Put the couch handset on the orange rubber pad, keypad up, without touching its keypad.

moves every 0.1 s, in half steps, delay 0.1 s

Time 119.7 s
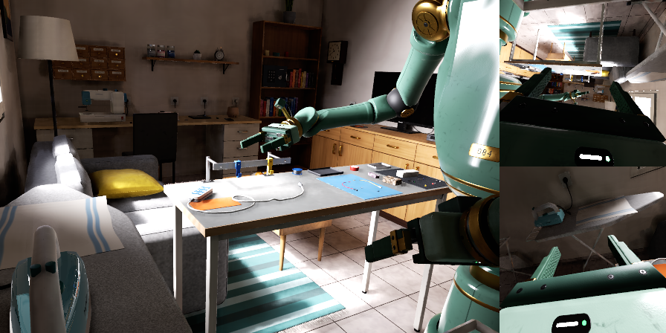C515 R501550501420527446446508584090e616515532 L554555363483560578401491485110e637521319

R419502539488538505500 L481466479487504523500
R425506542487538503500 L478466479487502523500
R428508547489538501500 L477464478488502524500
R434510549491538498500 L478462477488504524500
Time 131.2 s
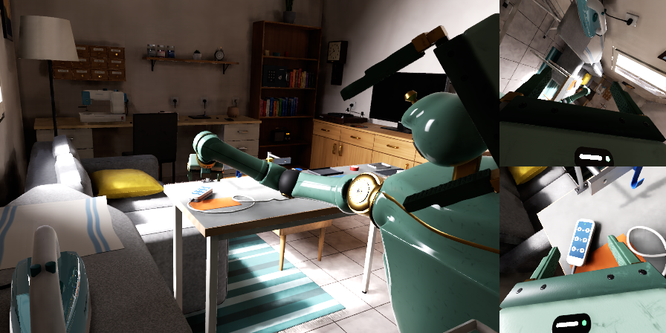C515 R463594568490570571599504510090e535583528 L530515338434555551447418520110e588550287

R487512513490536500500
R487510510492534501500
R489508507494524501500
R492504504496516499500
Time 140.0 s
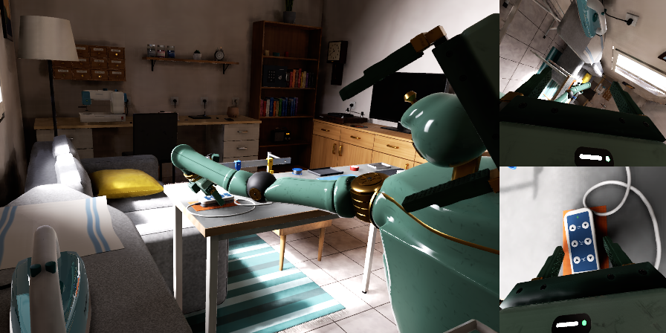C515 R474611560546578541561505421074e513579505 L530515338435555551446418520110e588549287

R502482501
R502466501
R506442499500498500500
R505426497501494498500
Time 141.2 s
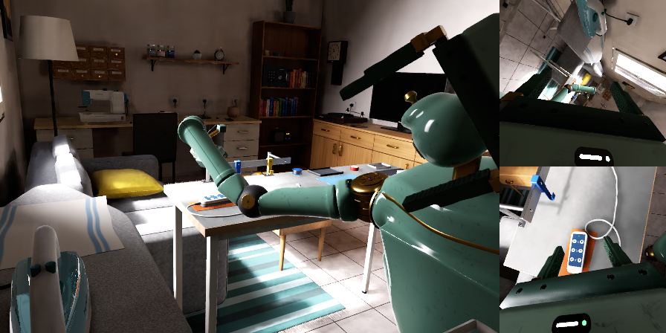C515 R480583553540574555580501441074e506585490 L530515338435555551446418520110e588549287

hold
hold
R502500501
hold
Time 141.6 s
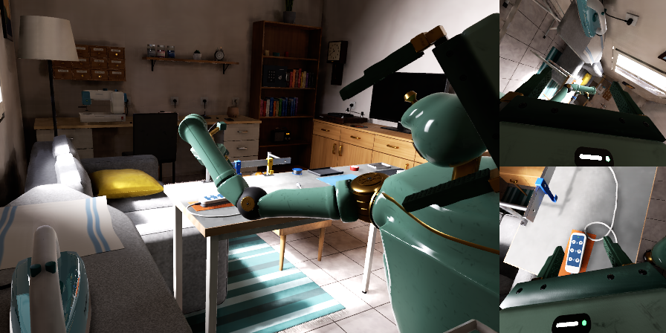C515 R481581552539572557582500443074e506586489 L530515339435555551446418520110e588549287

hold
hold
R502498501
hold
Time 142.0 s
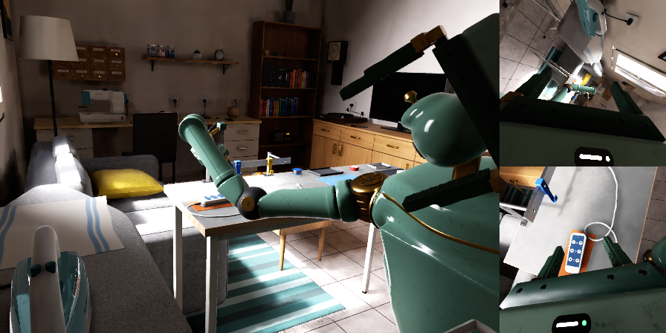C515 R481581552539572557582500443074e506586489 L530515338435555551446418520110e588549287

hold
hold
hold
hold
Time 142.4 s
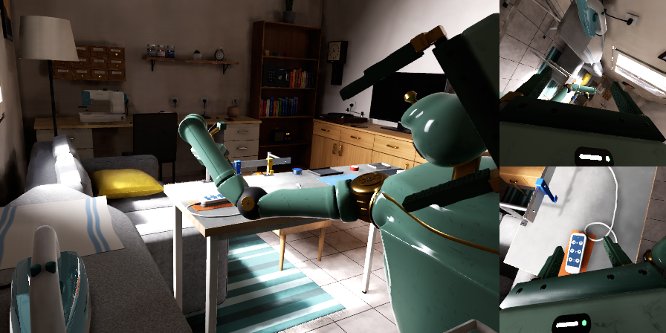C515 R481581552539572557582500443074e506586489 L530515338435555551446418520110e588549287

done
